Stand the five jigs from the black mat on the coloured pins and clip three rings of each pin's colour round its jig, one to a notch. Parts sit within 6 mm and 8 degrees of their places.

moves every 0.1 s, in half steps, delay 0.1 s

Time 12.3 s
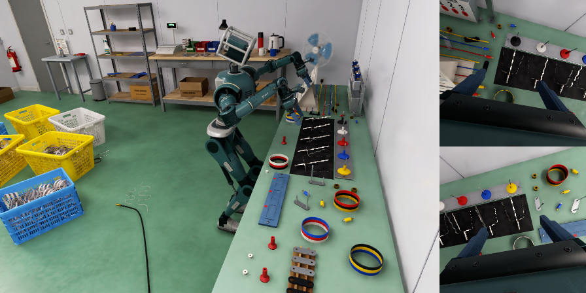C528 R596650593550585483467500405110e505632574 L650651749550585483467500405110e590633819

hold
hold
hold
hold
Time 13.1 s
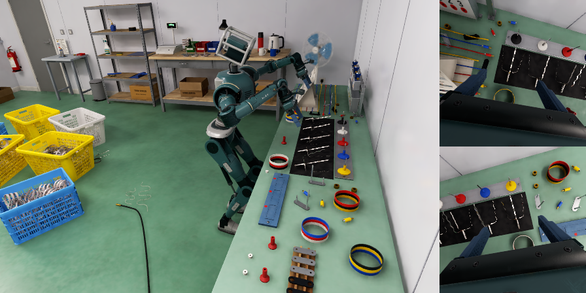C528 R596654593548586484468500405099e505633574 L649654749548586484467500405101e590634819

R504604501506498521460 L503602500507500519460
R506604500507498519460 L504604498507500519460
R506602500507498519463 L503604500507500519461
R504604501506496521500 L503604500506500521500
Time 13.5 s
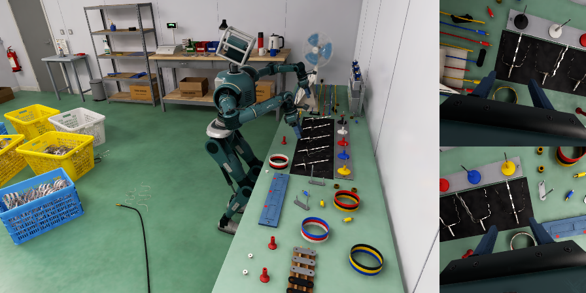C528 R597674593536593488469500405063e508637574 L650674749536593488467500405065e592638818

R504604501507496522500e530522505 L503604500507500522500e521522479
R504598501507498519500e529518504 L503598500507500519500e521520476
R503576500505498515500 L503576500505500515500e517516480
R502552501504498511500 L502552501504500511500
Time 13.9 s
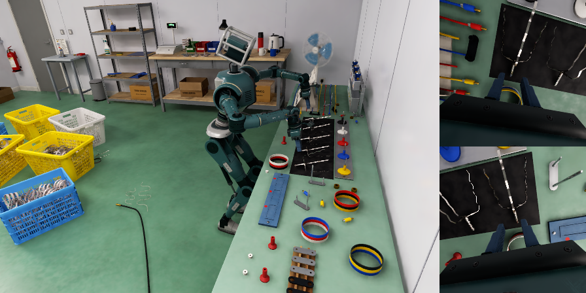C528 R598696593522597494471500404035e514642575 L651696749521597493467500405035e596643813

R502526501 L502524501
L500510500
hold
hold
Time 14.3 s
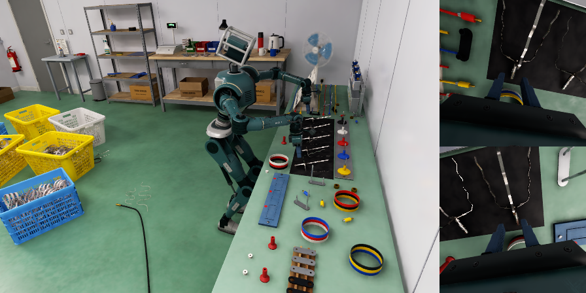C528 R598703593517598495472500404035e517644575 L651703749516599494467500405035e597645811

R500500500
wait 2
R504512495 L505510497
R508524491500498500500 L511522494500502500500
R512542486 L518538489501504498500
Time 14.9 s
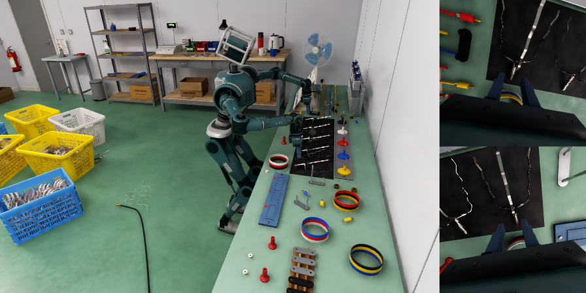C528 R598704593517598495472500404035e517644575 L652704748516598494467500405035e598645811

R516550485500498500500 L521546489501504498500
R515554486500498500500 L518550489
R512546492 L514542493498502499500
R508534497 L507532495
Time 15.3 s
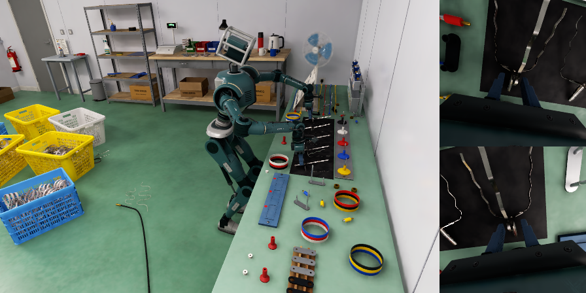C528 R601714590517598496474500404035e519648576 L656713746517598494465501406035e600649807

R504520498 L504520498
R501510498 L501510498
hold
hold
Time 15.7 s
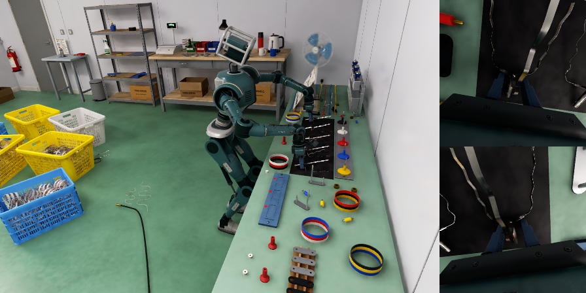C528 R602718589517598496474500403035e521650577 L657717746517598494465500406035e601651806

R500498500500500500465 L500498500500500500465
hold
hold
hold
hold
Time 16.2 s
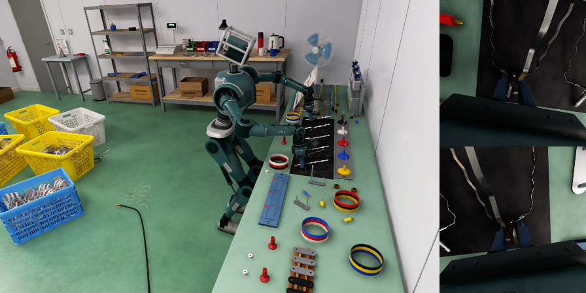C528 R602718589517598496474500403017e521650577 L657717746517598494465500406017e601651806

hold
hold
hold
R500486500497500495500 L500488500498500493500
R502472501495500488500 L500472500496500486500
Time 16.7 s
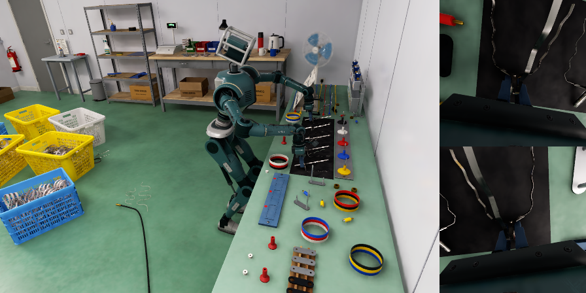C528 R602718589517598496474500403010e521650577 L657717746517598494465500406010e601651806

R507458498493500478500 L505458497493500478500
R518456495491500471500 L517454493490500472500
R532462491489502464500 L530460484487500467500
R542472489488502463500 L540470479486500464500
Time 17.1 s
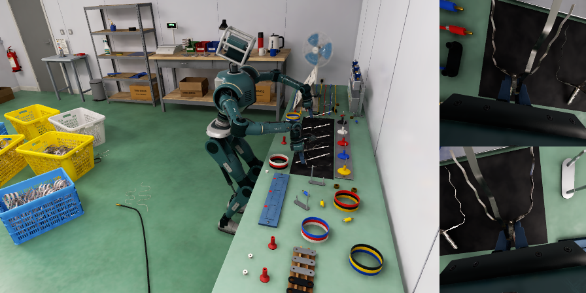C528 R604711589531595491474499404010e515648575 L658710745531594489465501406010e597648811

R552480487489502464500 L547480474486500464500
R556482485490502462500 L552482471486500464500e501504498
R557484486489502461500e502508501 L552484471485500463500
R556484485489502461500 L552482471485500463500
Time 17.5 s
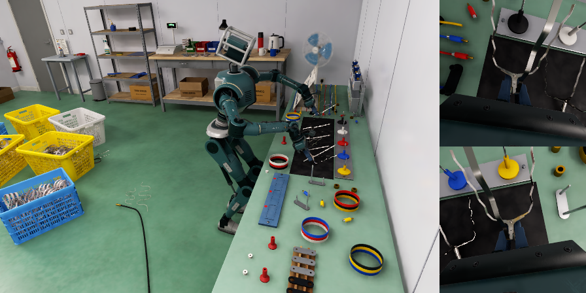C528 R614706586554582483472499404010e513649575 L668705740554582481465501406010e596649812

R557482486489502461500 L551484473485500463500
R556484485489502461500 L553482472486500464500
R556482485488502463500 L551482473486500464500
R554482484488502463500 L551482473486498461500
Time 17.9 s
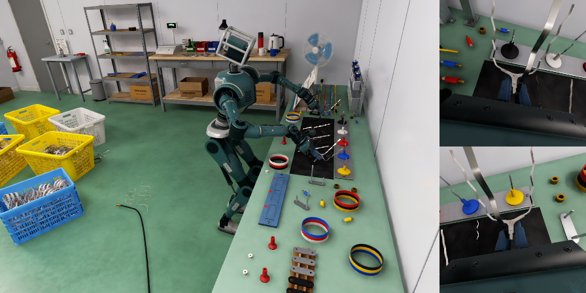C528 R625703583574563476470499405010e514652576 L678701734573563473465501406010e597653810

R554480484489502461500 L551482475486498461500
R553480485489504461500 L551480475486498461500
R552478487487504460500 L549478474486500464500
R549480487488502463500 L545480476486500464500e503548466
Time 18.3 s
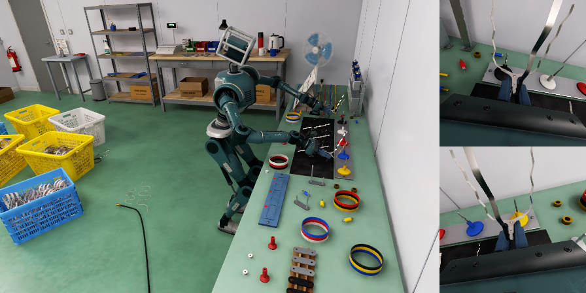C528 R637699580587539470468499405010e518661579 L689697729587538469466501406010e598662805

R540484487490502470500 L537482482490500470500
R526488491493502478500e515532519 L525488487493500478500
R513492498 L514494493496500489500
R504496498498500496500
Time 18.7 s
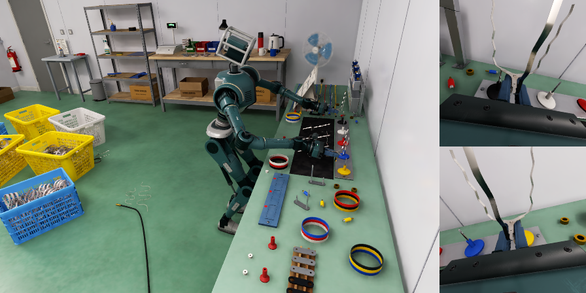C528 R645696578593517467467500406010e522671584 L697694725593517467466500406010e598670799

hold
hold
hold
R504492495 L506490502500498500500
R508480491 L513480506
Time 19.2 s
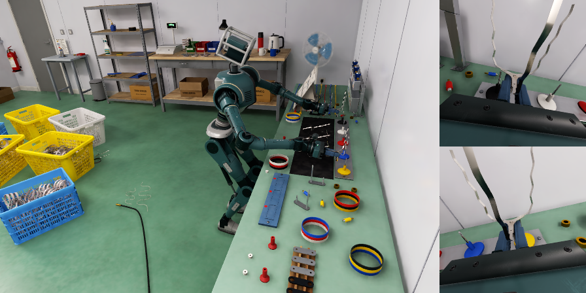C528 R646695577593515467467500406010e522671585 L698693724593515467466500406010e598671798

R516466485 L523468513500498500500
R520460480 L528462517500496500500
R523462480 L532462515
R526470480 L535470512
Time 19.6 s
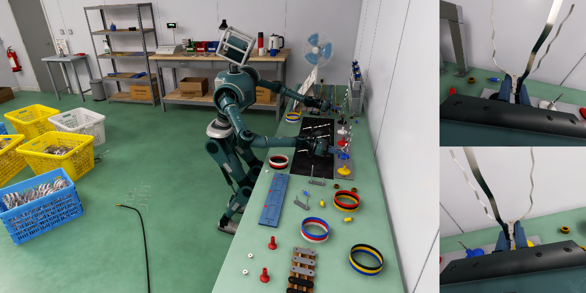C528 R649689575593515467467500406010e524668584 L702688727594515468468500405010e600668798

R527484481 L533484505
R523494483 L531494501
R513504488 L520502499
R507506495 L508506499500498500500
